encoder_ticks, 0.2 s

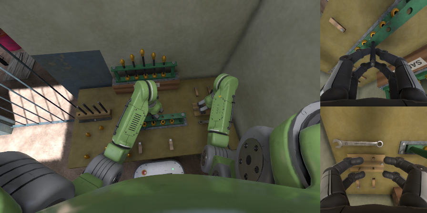R joints 20 -13 29 88 131 132 20, 407 -319 117, -1 0 -100, -3 100 0, 41, tips 19 -28 131, 18 29 131, -18 28 131, -18 -28 131. L joints -32 -23 52 80 138 125 33, 405 -13 174, 10 -10 -99, 71 71 0, 5, tips 18 9 146, 18 -12 146, -18 -5 145, -18 5 145. Torso joints 838. Base. Camera 94 -8 883, 43 -5 -90, -11 -99 0
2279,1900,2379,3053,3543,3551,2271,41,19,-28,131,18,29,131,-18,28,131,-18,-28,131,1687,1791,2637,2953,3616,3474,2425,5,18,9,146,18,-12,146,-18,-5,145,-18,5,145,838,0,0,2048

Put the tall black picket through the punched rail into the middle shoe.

2279,1901,2379,3052,3543,3551,2271,41,19,-28,131,18,29,131,-18,28,131,-18,-27,131,1688,1791,2636,2954,3617,3472,2424,3,18,10,146,18,-13,146,-18,-6,145,-18,6,145,838,0,0,2048
